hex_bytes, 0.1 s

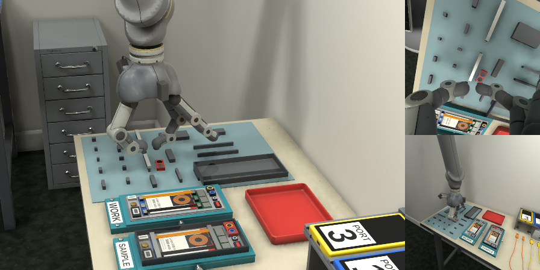R -91 545 1064, 1 100 0, 84 -1 53, 10, tips 0 -18 157, 30 125 157, 0 16 160, -30 122 160. Base. Camera 590, 1 44 90, 100 -1 0

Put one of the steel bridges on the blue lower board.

86D81580D81C7F98D3EE6800800800800800800800800800800800800800800800
